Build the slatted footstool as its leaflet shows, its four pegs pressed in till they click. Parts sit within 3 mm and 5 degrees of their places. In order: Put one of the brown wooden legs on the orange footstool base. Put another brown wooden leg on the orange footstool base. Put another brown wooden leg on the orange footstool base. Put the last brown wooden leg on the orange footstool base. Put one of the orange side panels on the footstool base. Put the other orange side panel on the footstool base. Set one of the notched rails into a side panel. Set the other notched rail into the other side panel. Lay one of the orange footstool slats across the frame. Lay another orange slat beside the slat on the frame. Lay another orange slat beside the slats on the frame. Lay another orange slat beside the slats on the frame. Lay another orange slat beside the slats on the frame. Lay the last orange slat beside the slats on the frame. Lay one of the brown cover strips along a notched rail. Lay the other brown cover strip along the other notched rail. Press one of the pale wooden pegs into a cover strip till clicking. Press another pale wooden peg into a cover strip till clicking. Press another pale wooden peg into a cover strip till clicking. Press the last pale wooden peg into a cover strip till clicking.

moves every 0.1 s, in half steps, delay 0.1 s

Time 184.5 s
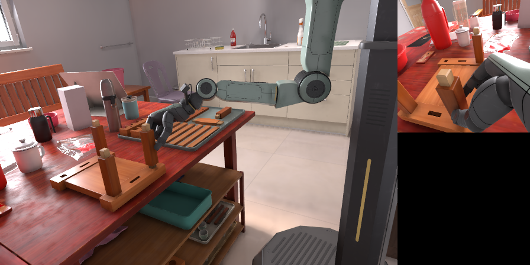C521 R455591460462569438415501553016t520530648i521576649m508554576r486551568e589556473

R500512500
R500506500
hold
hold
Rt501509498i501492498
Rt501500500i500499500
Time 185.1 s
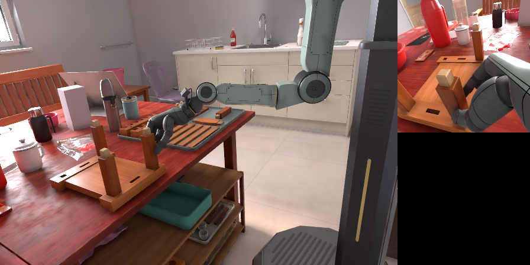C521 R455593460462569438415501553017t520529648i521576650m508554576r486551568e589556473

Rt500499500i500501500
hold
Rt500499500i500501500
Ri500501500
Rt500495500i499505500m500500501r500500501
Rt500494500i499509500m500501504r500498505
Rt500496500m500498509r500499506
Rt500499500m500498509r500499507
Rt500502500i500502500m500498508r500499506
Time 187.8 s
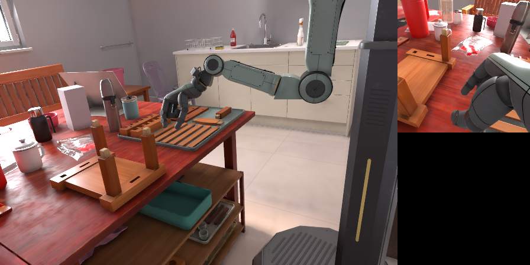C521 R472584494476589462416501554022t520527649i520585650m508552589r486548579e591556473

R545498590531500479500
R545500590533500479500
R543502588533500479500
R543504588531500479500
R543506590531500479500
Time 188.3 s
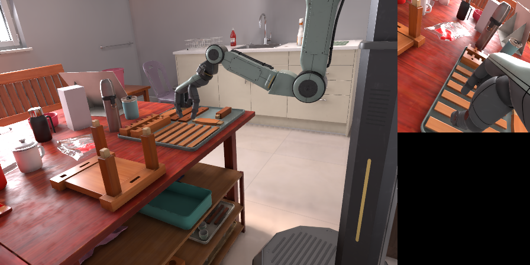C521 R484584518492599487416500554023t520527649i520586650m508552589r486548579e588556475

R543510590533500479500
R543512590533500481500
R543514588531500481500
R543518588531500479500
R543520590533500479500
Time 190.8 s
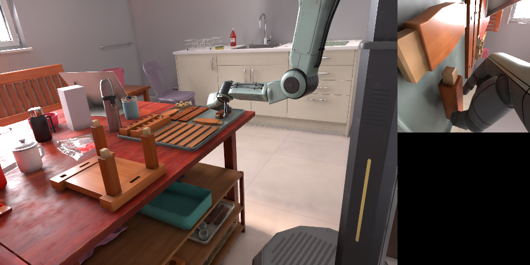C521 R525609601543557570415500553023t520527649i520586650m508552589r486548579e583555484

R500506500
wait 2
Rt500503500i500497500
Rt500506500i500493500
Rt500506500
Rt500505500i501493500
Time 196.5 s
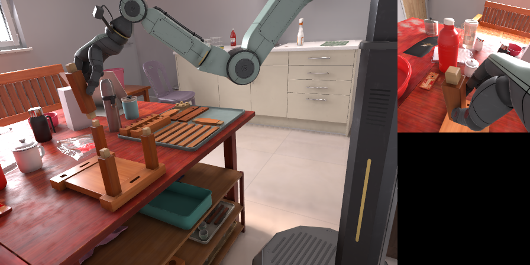C521 R416536442475588460415501553014t521533648i520578650m508554576r486552567e531534464

R460476443486500511500
R475482463490500508500
R487492482
hold
hold
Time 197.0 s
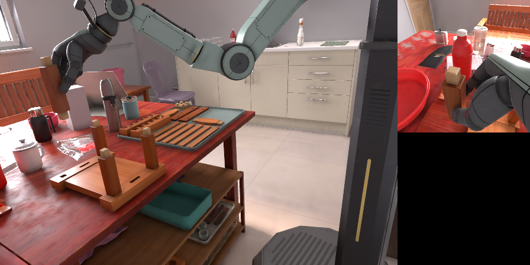C521 R407531430470582452415500553014t521533648i520578650m508554576r486552567e526529459

hold
hold
R500498504 B503500501
B513500501
B526500500
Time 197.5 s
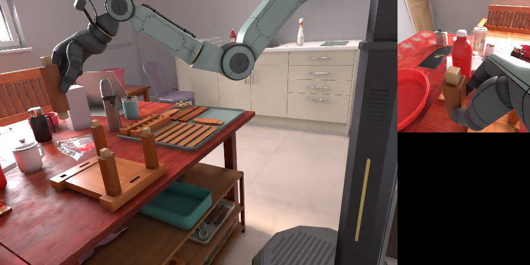C521 R407531431470582452415500553014t521533648i520578650m508554576r486552567e525529460

B538500500
B546500500
B550500500
B549500500
B545500500
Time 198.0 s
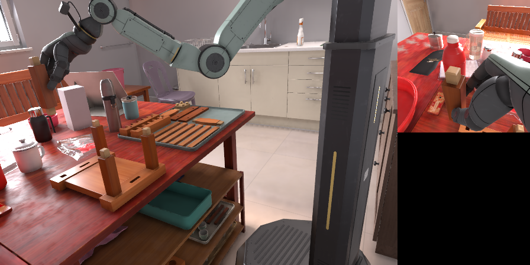C521 R389531448470582452415500553014t521533648i520578650m508554576r486552567e510529474

B536500500
B524500500
B511500500
hold
hold
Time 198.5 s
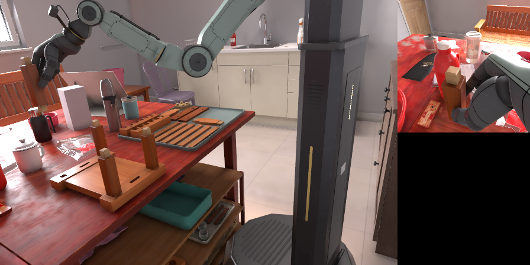C521 R379532457470582451415500553014t521533648i520578650m508554576r486552567e497529486

Rt501518496
hold
hold
hold
hold
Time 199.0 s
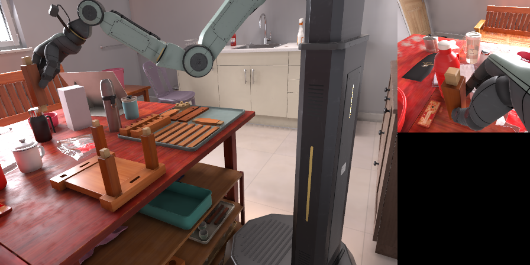C521 R379531457470582452415500553014t520533649i520578650m508554576r486552567e498529486

R502498498
hold
hold
R500504502
R502512500e500514500
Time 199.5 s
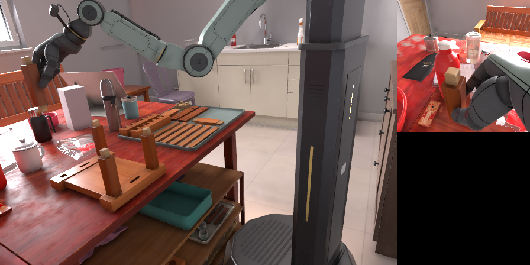C521 R379531457470582452415500553014t520533649i520578650m508554576r486552567e498529485

R502524500e498528500
R500536500e498538500
R498544502e502542500
R500550500e504544502
R502544500e502542500
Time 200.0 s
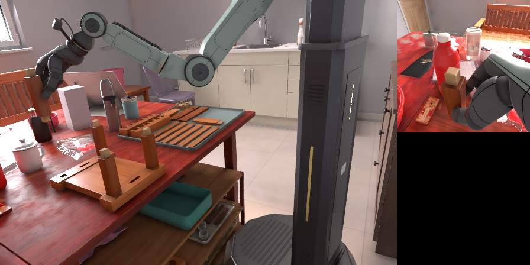C521 R379541457470582452415500553014t520533649i520578650m508554576r486552567e498537486

R502542500e502542500
R500538500e500540500
R500538500e500540500
R500538500e500540500
R502538502e500540500
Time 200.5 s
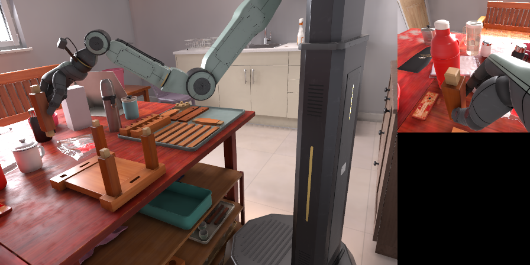C521 R379553457470582452415500553014t520533649i520578650m508554576r486552567e498549486

R502538502e500540500
R500538500e500540500
R500538500e500540500
R500538500e500540500
R500540500e500540500
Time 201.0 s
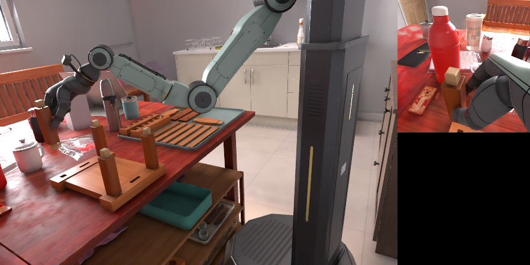C521 R379564457470582452415500553014t520533649i520578650m508554576r486552567e498560486

R502538500e500540500
R502536500e500540500
R500530500e496536500
R500520500e494528500
R500508500e496514500
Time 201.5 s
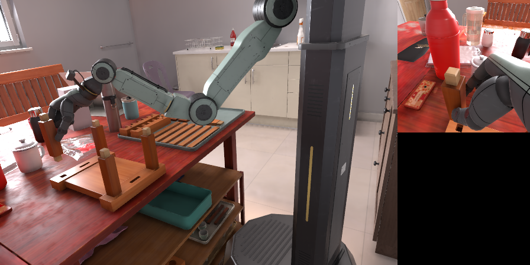C521 R379574457470582452415500553014t520533649i520578650m508554576r486552567e498571486

hold
hold
hold
hold
R500520502
R500538504
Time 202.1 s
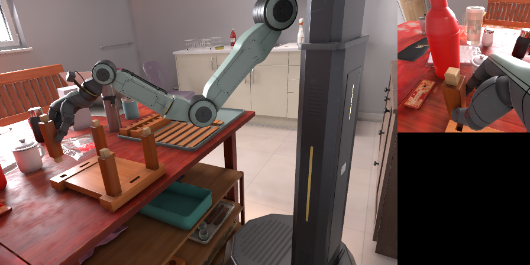C521 R379575457470582452415500553014t520533649i520578650m508554576r486552567e497573485

R500546504
R500542504
R500526502
hold
hold
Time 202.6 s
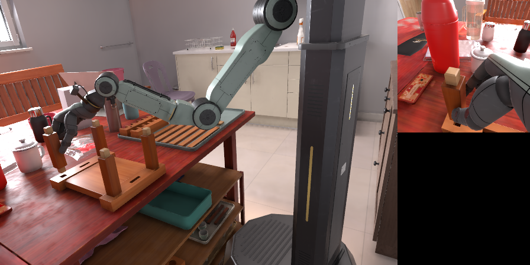C521 R379585457470582452415500553014t520533649i520578650m508554576r486552567e501576487

R502504500498500500500
R502508500
R502512500498500502500
R502512498496498502500
R502512500
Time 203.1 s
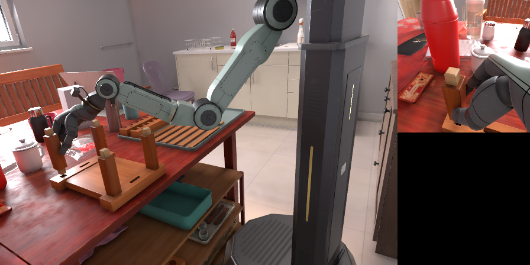C521 R379587457469581451415500553014t520533649i520578650m508554576r486552567e502577487

R502508500
R502512500
R500514500
R500518500
R500520502
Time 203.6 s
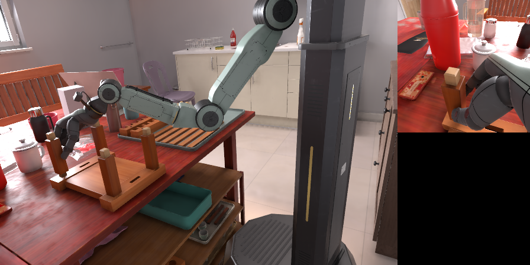C521 R379591457470581449415501552014t520533649i520578650m508554576r486552567e504578487

R500516502
R500508500
R500502500
hold
hold
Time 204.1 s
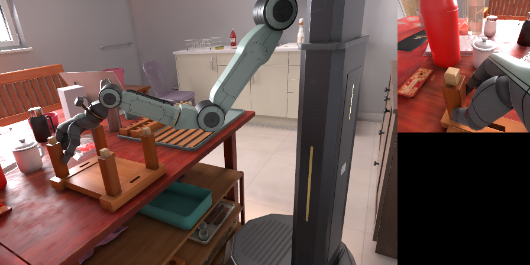C521 R379594457470581449415501552014t520533649i520578650m508554576r486552567e504579488

R500502500t501509498i501491498
Rt499500500i500500501
Rt500499500i500501500
hold
Rt500499500i500500499
Ri500501500
Rt500495500i499505500m500500501r500500501
Rt500492500i499509500m500499506r500498505
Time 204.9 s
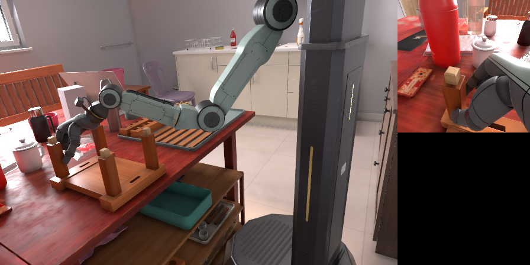C521 R379594457470581449415501552018t520530649i520581650m508554576r486552567e504579488

Rt500495500i499507500m500500507r500498506
Ri500503500m499500507r500499506
Rm499500506r500499507
Rm500498505r500499506
Rm500499505r500499504
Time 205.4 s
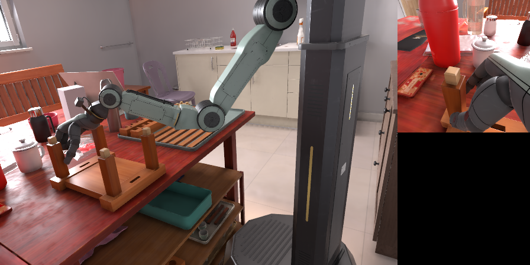C521 R379594457470581449415501552028t520524649i520588650m508553586r487549576e504579488

Rm500500502r500499502
Rm500500502
Rm500500501
hold
R502494502
R506486508
R511476516
R513466522
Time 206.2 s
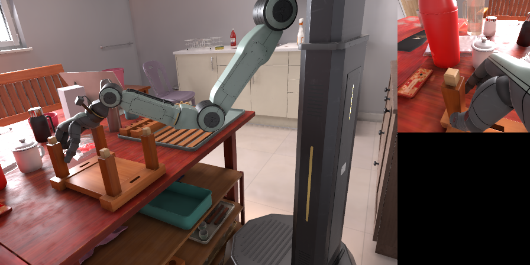C521 R380593458469581449415501552027t520524649i520588650m508552589r487548580e504579488

R513454524t500498500i500502500
R513442520t500495500i500504500
R509426514
R504412510502500498500
R509416520506500496500
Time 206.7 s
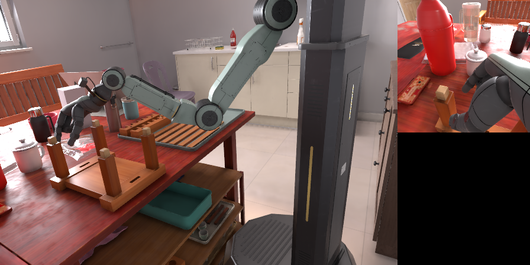C521 R383578463469580449415500553032t520520649i520592650m508552590r487548580e502577490

R516432541508500494500
R524452563512500492500
R533470581518498489500
R537482591520498487500
R537486593520500487500
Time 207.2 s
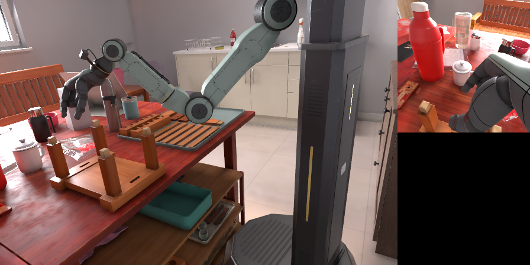C521 R390561480475588460415500553034t520519649i520592650m508552590r487548580e494571495

R537486595520500487500
R537490595519500485500
R537494595521500485500
R537496595522500487500
R537500595522500487500
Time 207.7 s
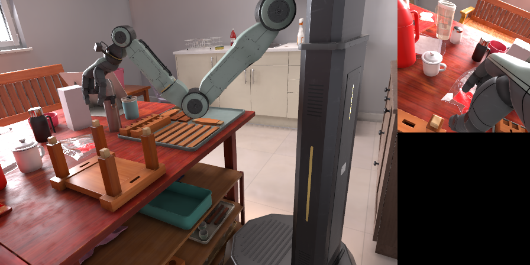C521 R400559504485596475415500553034t520519649i520592650m508552590r487548580e493570503

R537504595519500485500
R537508593519500485500
R537512593522500487500
R537516591522500487500
R537518591520500487500
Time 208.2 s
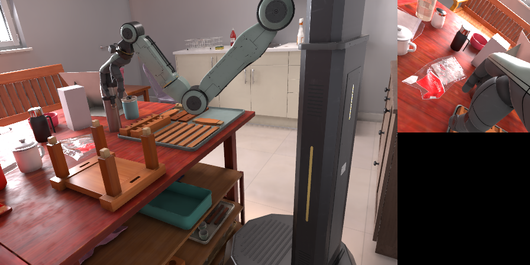C521 R411560531496600494415500553034t520519649i520592650m508552590r487548580e494570512

R537524591520500487500
R535528589520500487500
R535532589520500487500
R535534587520500489500
R535538587520502489500
